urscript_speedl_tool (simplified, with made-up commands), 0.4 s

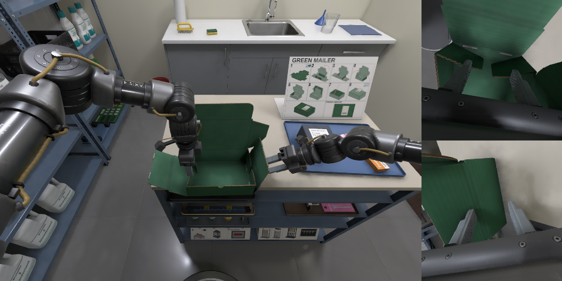R 209 569 381, -77 63 10, 64 77 2, 56. L -75 561 388, 1 100 3, 0 -3 100, 67. Base. Head 0 48. Camera 1523, 0 74 67, 100 0 0

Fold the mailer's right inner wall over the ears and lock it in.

right: speedl(in_tool([0.003, -0.019, -0.013, 0.00, 0.02, 0.01]), a=5)
right: rq_move(107)
left: speedl(in_tool([0.000, 0.000, 0.000, 0.00, 0.00, 0.00]), a=5)
left: rq_move(95)
set_base([0.000, 0.000, 0.000])
set_head([0.00, 0.00])
